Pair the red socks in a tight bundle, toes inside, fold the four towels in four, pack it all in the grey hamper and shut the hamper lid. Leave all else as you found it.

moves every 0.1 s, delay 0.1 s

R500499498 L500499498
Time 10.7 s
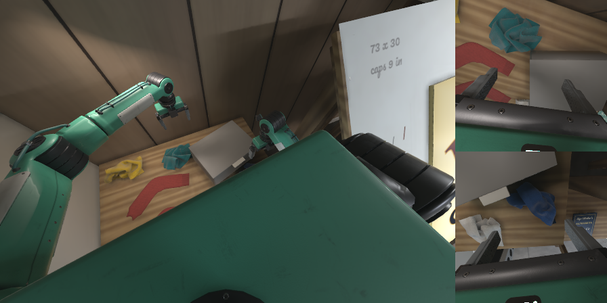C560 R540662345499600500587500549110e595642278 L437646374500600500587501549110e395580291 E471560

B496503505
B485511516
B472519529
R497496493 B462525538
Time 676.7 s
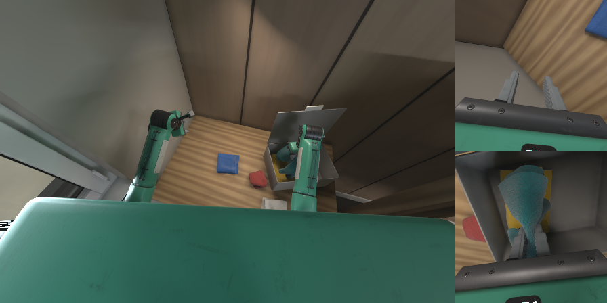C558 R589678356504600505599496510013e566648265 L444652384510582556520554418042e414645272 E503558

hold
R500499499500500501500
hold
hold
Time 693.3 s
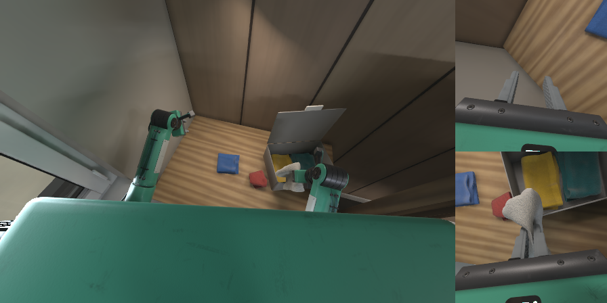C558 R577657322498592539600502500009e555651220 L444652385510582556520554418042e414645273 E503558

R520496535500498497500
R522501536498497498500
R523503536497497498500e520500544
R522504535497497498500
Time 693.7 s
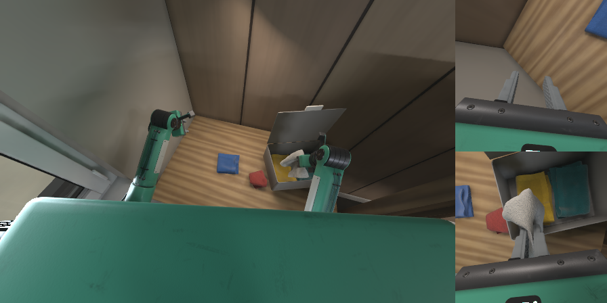C558 R585655337500593537600499504009e564653237 L444652384510582556520554418042e414645273 E503558

R519506533497497498500
R514508528495497499500
R508511524494498499500
R502517521492498500500
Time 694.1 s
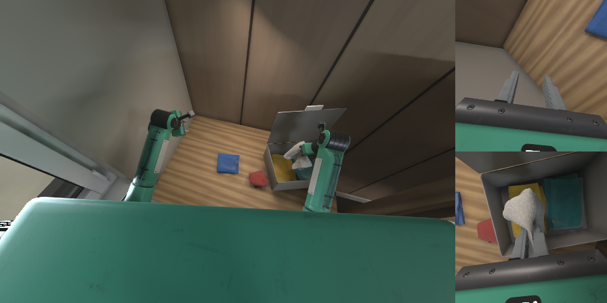C558 R592659350500595531600498507009e571651252 L444651384510582556520554418042e414645273 E503558

R498524520491498500500
R496529517490498500500
R496530513491499500500
R496527508491499503500
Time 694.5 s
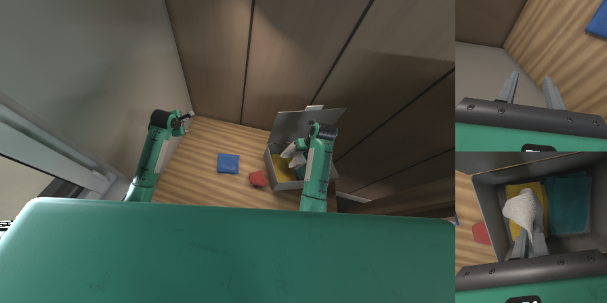C558 R592669359499598518600499509009e573649263 L444651384510582556520554418042e414645273 E503558

R497524505492499505500
R499521503492499506500
R499519501493499506500
R499512500495499504500
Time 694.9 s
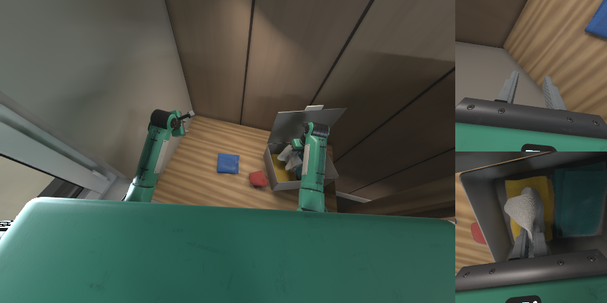C558 R591680361492600505599507510009e573647269 L444651384510582556520554418042e414645273 E503558

hold
hold
hold
R500499498500499501500
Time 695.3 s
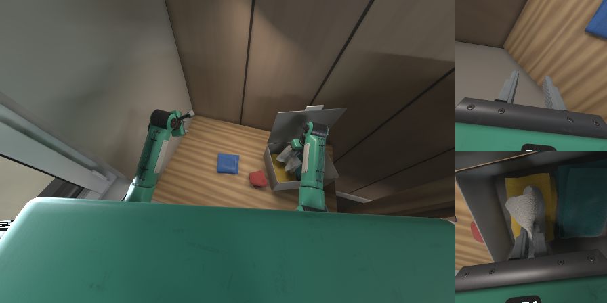C558 R590682361490600502599509510009e574646271 L444651384510582556520554418042e414645272 E503558

R500499499
R500499499500500501500
hold
hold
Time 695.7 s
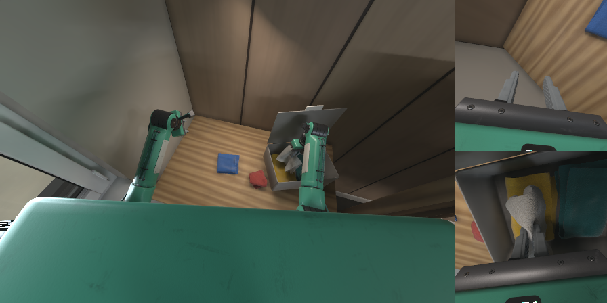C558 R590682361490599502599510510009e574646271 L444651384510582556520554418042e414645272 E503558

hold
hold
hold
hold
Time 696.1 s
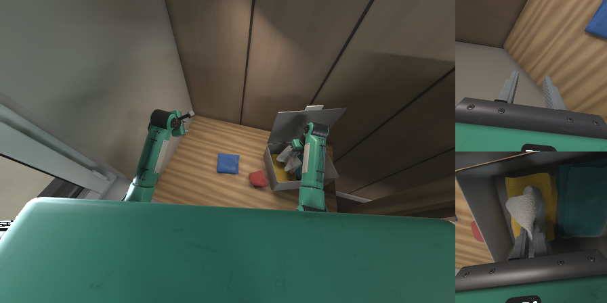C558 R590682361490599502599510510009e574646271 L444651384510582556520554418042e414645272 E503558

R498507499499499503500
R497514499497499506500
R499517499497500507500
R503515499498500506500
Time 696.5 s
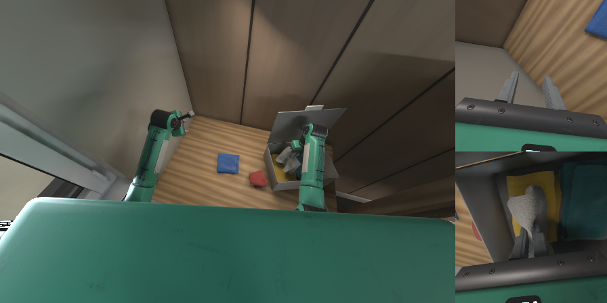C558 R590686361485599500598515510009e574646272 L444651384510582556520554418042e414645273 E503558

R509514499499500506500
R515512500499500505500
R520511501500500504500
R521510501500500503500
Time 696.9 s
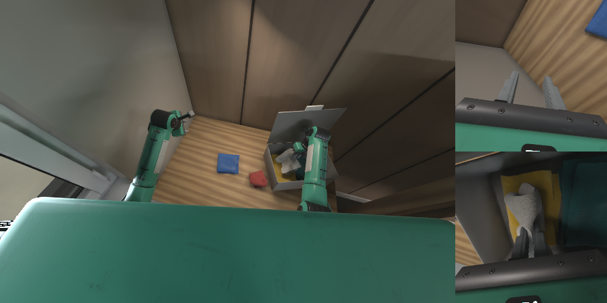C558 R594692362478597498597522510009e576644274 L444651384510582556520554418042e414645273 E503558

R522510500
R523509501
R524509501500500498500
R524508501501500496500
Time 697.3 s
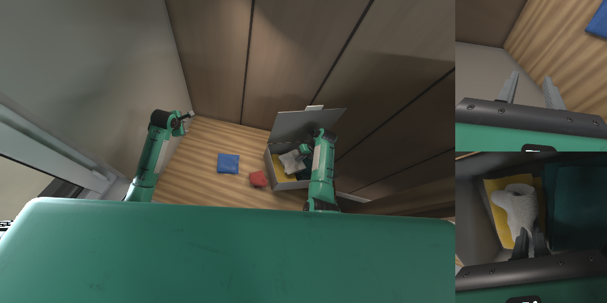C558 R603696363476597498597524510009e582642276 L444651384510582556520554418042e414645272 E503558

R524508500501500494500
R523509501501499493500
R522510501501499490500
R520510501502500487500e501499500
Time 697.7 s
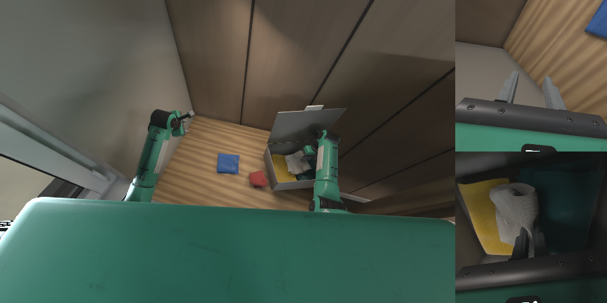C558 R613701364485599498598515510009e587641277 L444651384510582556520554418042e414645272 E503558

R518511501502500485500
R516511501502500484500
R510507500501500489500
R504502499
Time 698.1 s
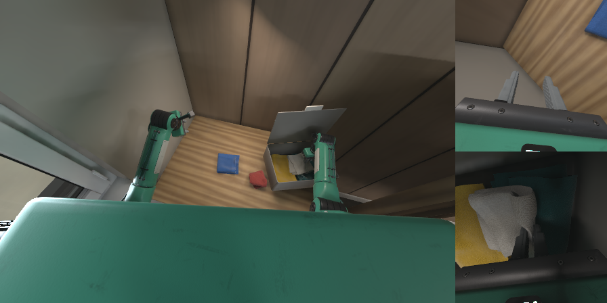C558 R621706364505600501599495510009e588641276 L444652384510582556520554418042e414645272 E503558

R501499499500500498500
hold
hold
hold
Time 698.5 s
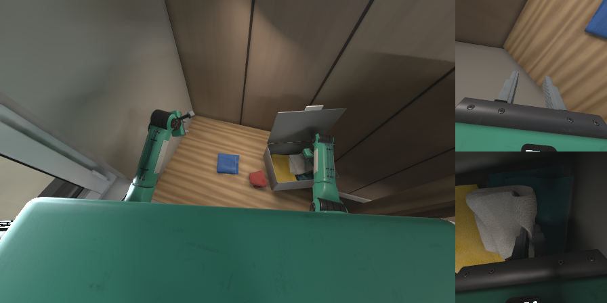C558 R621706364507600501599493510009e588641276 L444652384510582556520554418042e414645272 E503558

hold
hold
R499498498
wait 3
R506504500501500494500
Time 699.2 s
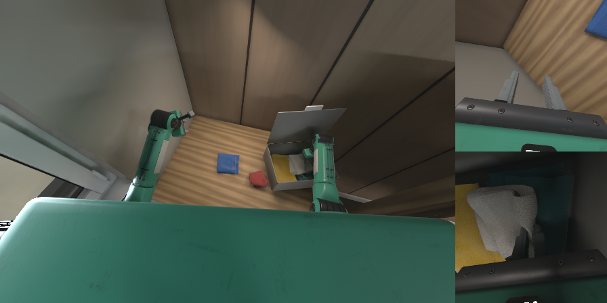C558 R621706364507600501599493510009e587641275 L444652384510582556520554418042e414645272 E503558

R511510500501500488500
R513512500502500486500
R512510500502500487500
R511509500501499488500
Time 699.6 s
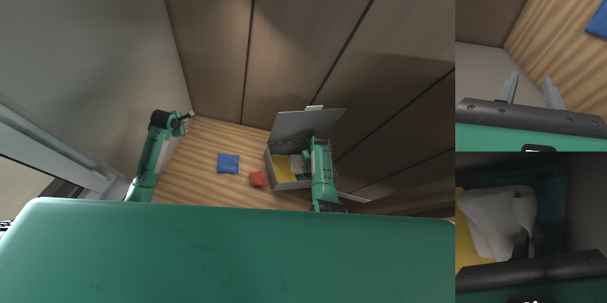C558 R624710365518598502598482510009e587642275 L444652384510582556520554418042e414645272 E503558

R510508500501499489500
R509507500501500490500
R508505500501500491510
R505503499501500494506
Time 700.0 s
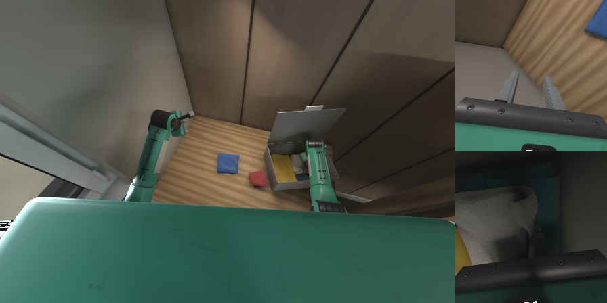C558 R629713365533595503594467510009e588642275 L444652384510582556520554418042e414645272 E503558

R503501499501500497518
R502500499
R502499499500500500522
R500498498
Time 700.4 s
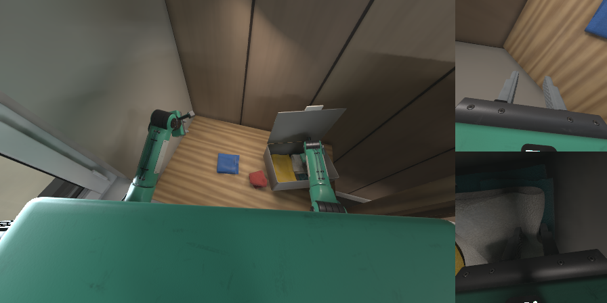C558 R630713366538592504592462509030e588642274 L444652384510582556520554418042e414645273 E503558

R498498498499500501503
R498495498499500502500
R497491498
R495485498500500503500
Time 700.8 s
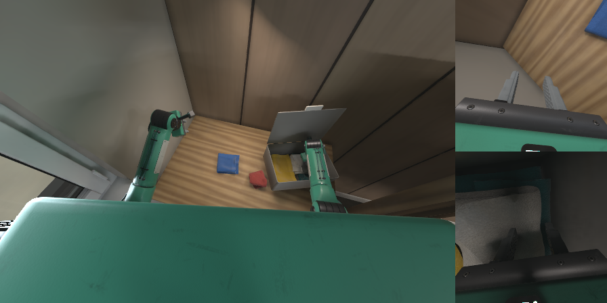C558 R631712366537593504592463510048e588642274 L444652384510582556520554418042e414645273 E503558

R494479498500500504500
R494475498500500504500
R493473498499501505500
R493472497499501506500
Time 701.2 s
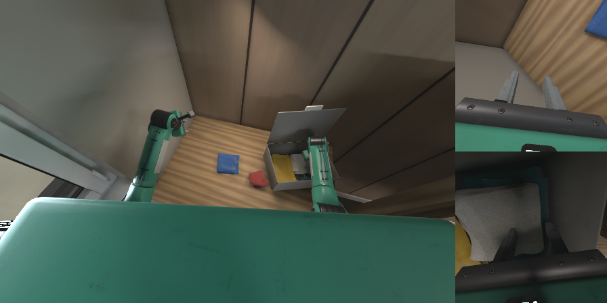C558 R629704365533594504594467510048e588642272 L444652384510582556520554418042e414645272 E503558

R493470497499500506500
R492468495499500506500
R491468495500500506500
R494479496500500505500
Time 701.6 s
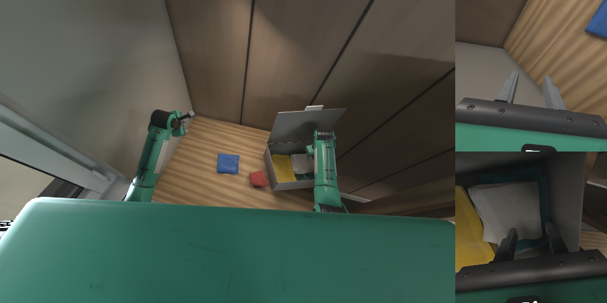C558 R625692364525597502596475510048e589643272 L444652384510582556520554418042e414645272 E503558

hold
hold
hold
hold
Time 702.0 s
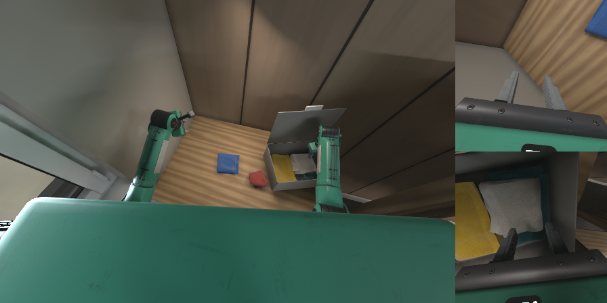C558 R624687363520598502597480510048e589643272 L444652384510582556520554418042e414645272 E503558

hold
R494503493500506495494
R489508488500512491488
R485512485499515490500
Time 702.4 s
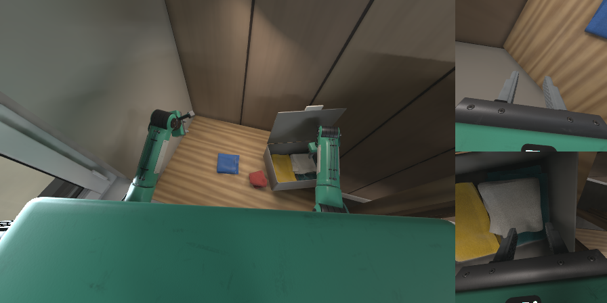C558 R624688362523597502597477507043e588643271 L444652384510582556520554418042e414645272 E503558

R486513486499515490494
R487513486499515490500
R487514487499514490500
R487514487498514489500
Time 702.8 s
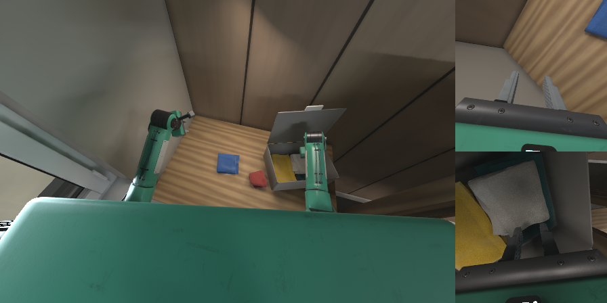C558 R618693357536593494592464487030e581646268 L444652384510582556520554418042e414645272 E503558

R486515488497514489500
R486515489496514490500
R487516489496514490500
R487517489496514490500
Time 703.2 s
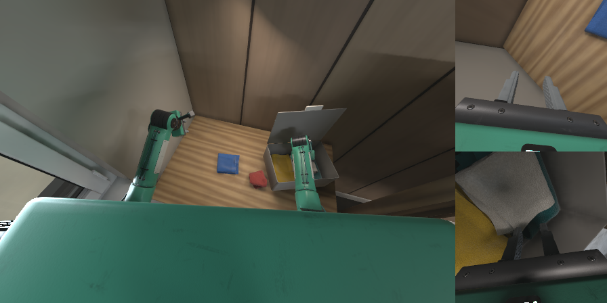C558 R613700352547586482581450471030e574647269 L444652384510582556520554418042e414645273 E503558

R488516490496513490500
R492509494498508494500
R497503497
hold
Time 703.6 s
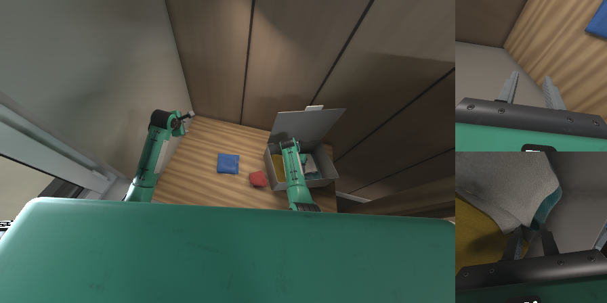C558 R608706348553579469568438461030e569645274 L444652384510582556520554418042e414645272 E503558

R501499498500500500500
R501500498
R501501495
R502503491
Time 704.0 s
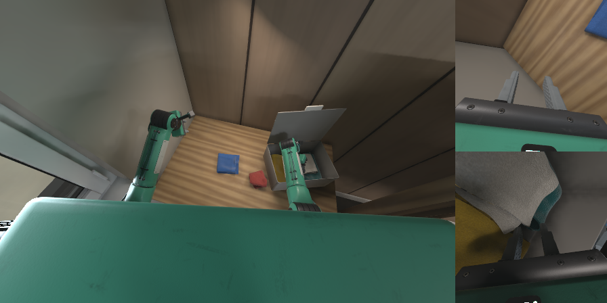C558 R608706348553579469568438460030e569645274 L444652384510582556520554418042e414645272 E503558

R502505490
R503507492
R503507495
R503506497
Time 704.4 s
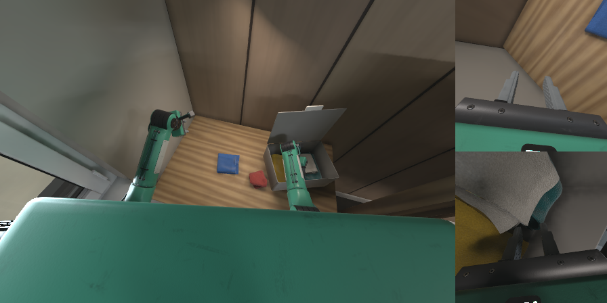C558 R609709345553579469568438460030e569646271 L444652384510582556520554418042e414645272 E503558

R505504499
R508502500
R511501500
R511500500
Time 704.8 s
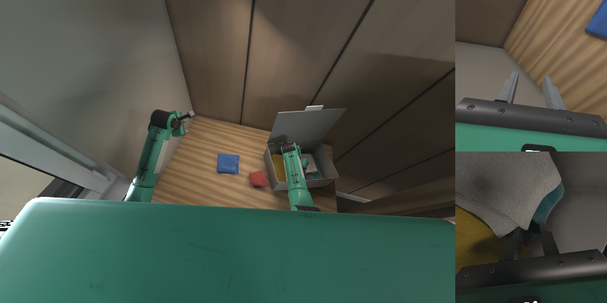C558 R611711345553579469568438460030e570646272 L444652384510582556520554418042e414645272 E503558

R508500500
hold
hold
hold
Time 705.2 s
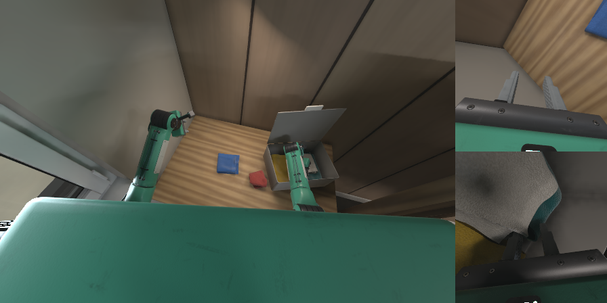C558 R615711345553579469568438460030e572646272 L444652384510582556520554418042e414645272 E503558

R499500499500500500492
R499501499500500500484
R498502500
R498502501500500500486
R498502501
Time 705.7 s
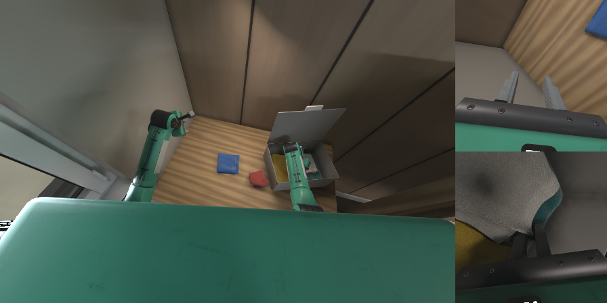C558 R614712345553579469568438460014e572645273 L444652384510582556520554418042e414645272 E503558

R498502500
hold
hold
hold
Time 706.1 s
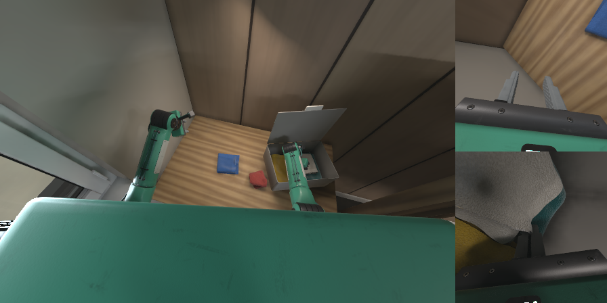C558 R613713346553579469568438460003e571645273 L444652384510582556520554418042e414645272 E503558

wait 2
R497495500
R493491501
R491490502
R490493502
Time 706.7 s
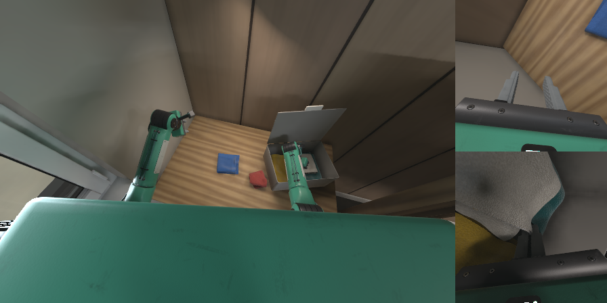C558 R612711346553579469568438460003e571645273 L444652384510582556520554418042e414645272 E503558

R490495503
R490497503
R491498502
R492500501
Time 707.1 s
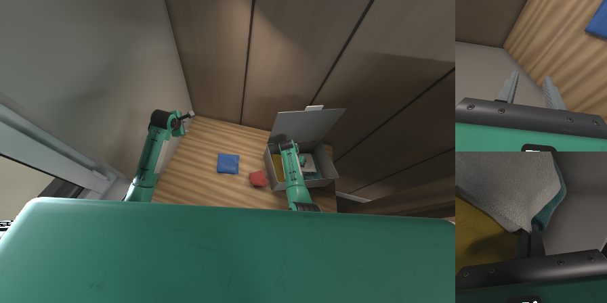C558 R608709348553579469568438460003e569645274 L444652384510582556520554418042e414645272 E503558

R495500501
hold
R499499499
hold
R500499498500500500510
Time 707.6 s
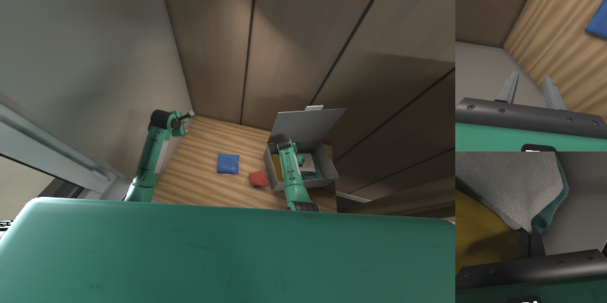C558 R606710348553579469568438460003e567645275 L444652384510582556520554418042e414645272 E503558

R503498497500500500508
R505497496500500500514
R505496497
R503495498500500500503
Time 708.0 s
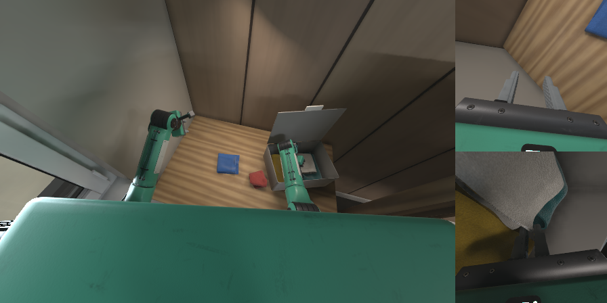C558 R607709348553579469568438461019e568645274 L444652384510582556520554418042e414645272 E503558

R499490501
R495486503
R490481505501500500500
R487477505501499501506
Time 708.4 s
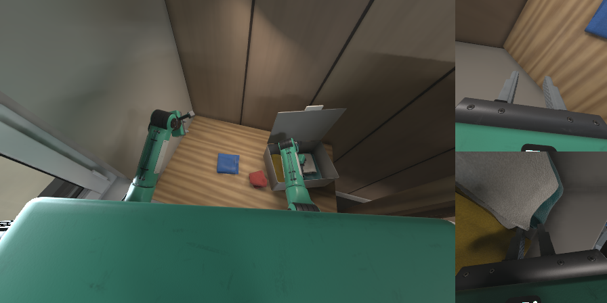C558 R606706348553579469568438461022e568645274 L444652384510582556520554418042e414645272 E503558

R484474504504495504500
R482472503506492506505
R480470501507491507500
R478468502507491508505
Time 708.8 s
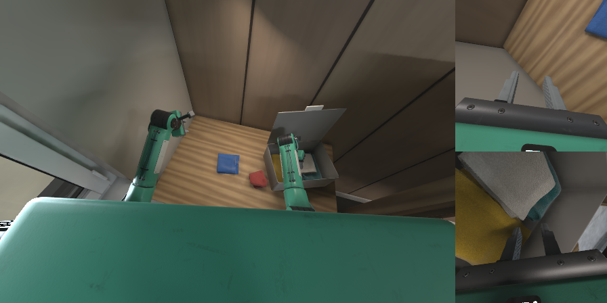C558 R600696350551583476573444462033e565647270 L444652384510582556520554418042e414645272 E503558

R476470502507491508500
R473472503507491508506
R471475504507491507500
R468477505506492507505
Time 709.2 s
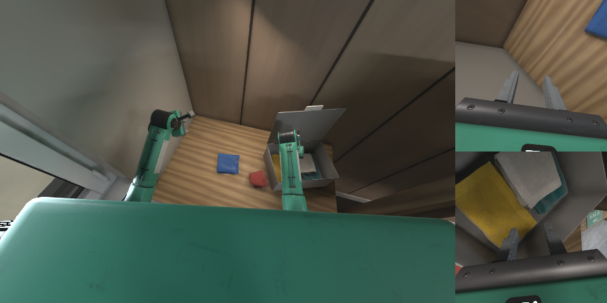C558 R590683352543590491584456467044e562649264 L444652384510582556520554418042e414645273 E503558

R463480506504492507500
R458481507504493508506
R454482508504493507500
R452484508504493507506
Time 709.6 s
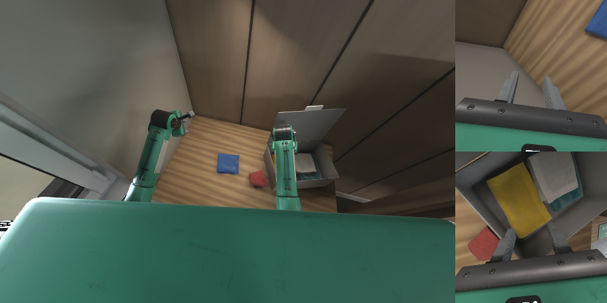C558 R575675354534594503591468475055e555649263 L444652384510582556520554418042e414645273 E503558

R451487509503493507500
R451491508503493507500e488497507
R452496508501495505500e500497510
R453501507499496503500e503496515
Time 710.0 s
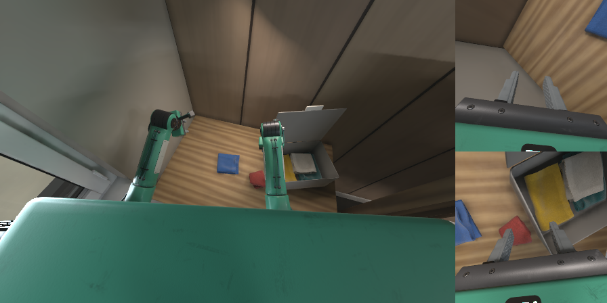C558 R554669358524597510596478483061e547647264 L444652384510582556520554418042e415645273 E503558

R452505508498496502500e501494519
R451508508497496501500e502492523
R452510508496497500500e502490526
R453512507496497500500e498489526
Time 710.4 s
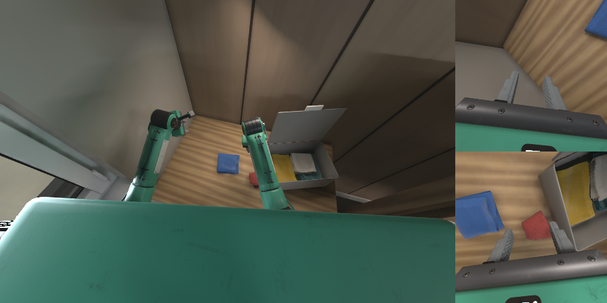C558 R534671362521597509597480489061e548645271 L444652384510582556520554418042e415645273 E503558

R455513507497497501500e496488526
R457513507497497501500e495486526
R462513506497498501500e493486524
R464513505498498501500e491486523
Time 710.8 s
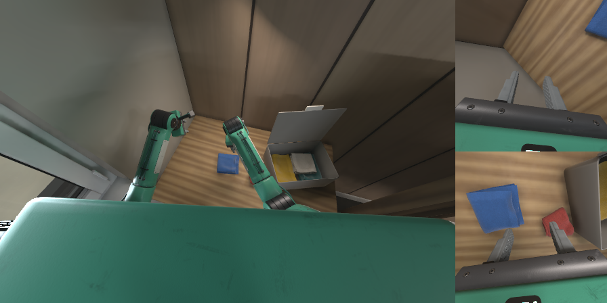C558 R515676365521598505598479494061e547641281 L444652384510582556520554418042e415645272 E503558

R467514505498498501500e490486521
R469515505e489484521
R470516504499499501500e490483522
R472517503499499500500e491481523
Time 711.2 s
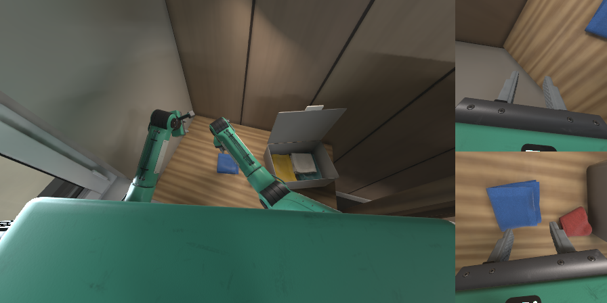C558 R500683367521598502598479497061e542635290 L444652384510582556520554418042e415645272 E503558

R475518503498499500500e491480523
R479517503e489480521
R488510502e493487513
R496503500
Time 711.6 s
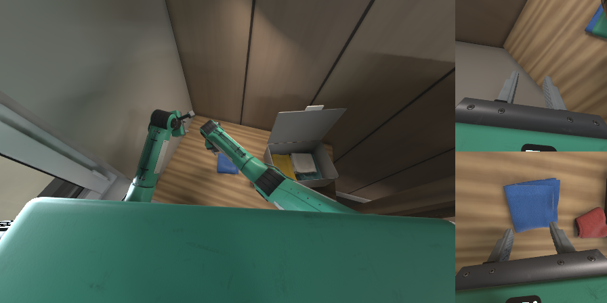C558 R489690369522598500598478499061e538627298 L445652384510582556520554418042e415645272 E503558

hold
R501499498500499501500
hold
hold
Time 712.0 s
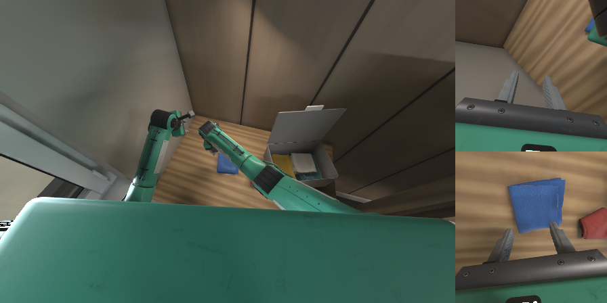C558 R488691369521598500598479499061e538626299 L445651384510582556520554418042e415645272 E503558

hold
hold
R502498499
hold
R502499499
